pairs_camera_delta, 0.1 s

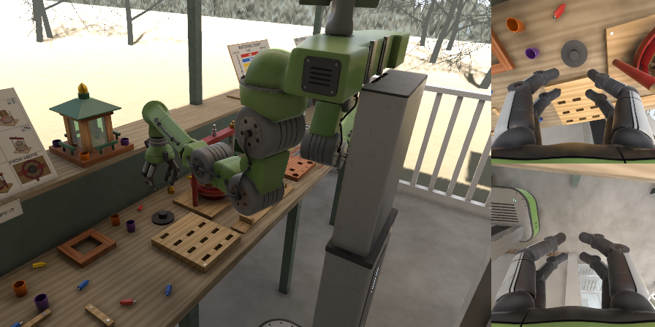R 429 13 1526, -4 89 45, 46 -39 80, 19, tips 19 -18 146, 18 17 146, -18 18 147, -18 -17 147. L -295 67 1229, -4 89 45, 76 -26 60, 42, tips 19 29 146, 18 -29 146, -18 -29 146, -18 29 146. Base. Camera 785, 5 -90 -44

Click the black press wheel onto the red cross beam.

R: position x=+2 y=+1 z=+3 rotation rx=-0.2 ry=-0.1 rz=+0.1 grip=+1 thumb thumb_x=+0 thumb_y=+0 thumb_z=+0 index index_x=+0 index_y=+0 index_z=+0 middle middle_x=+0 middle_y=+1 middle_z=+0 ring ring_x=+0 ring_y=+0 ring_z=+0 | L: position x=+2 y=-2 z=+3 rotation rx=-0.2 ry=+0.0 rz=+0.1 grip=+1 thumb thumb_x=+0 thumb_y=+0 thumb_z=+0 index index_x=+0 index_y=+0 index_z=+0 middle middle_x=+0 middle_y=+0 middle_z=+0 ring ring_x=+0 ring_y=+0 ring_z=+0
